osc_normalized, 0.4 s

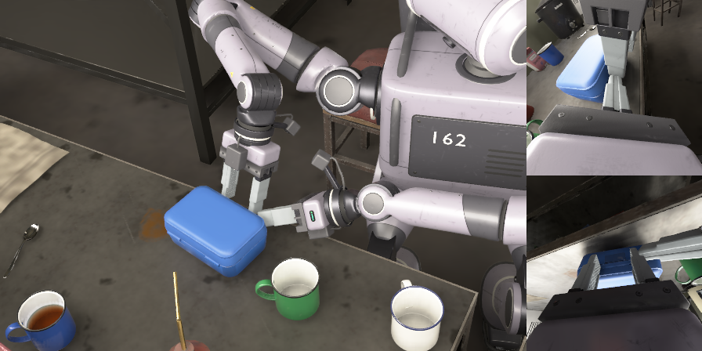R 294 -389 51, 34 -16 -93, 43 90 0, 55. L 320 -336 40, 5 -94 -34, -83 15 -54, 0. Camera 1079 -36 946, -66 -26 -70, -27 96 -10

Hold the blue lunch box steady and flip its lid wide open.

[-0.001, -0.002, 0.001, -0.007, 0.006, -0.006, 0.16, 0.026, -0.013, -0.010, 0.000, 0.000, 0.000, 0.99]
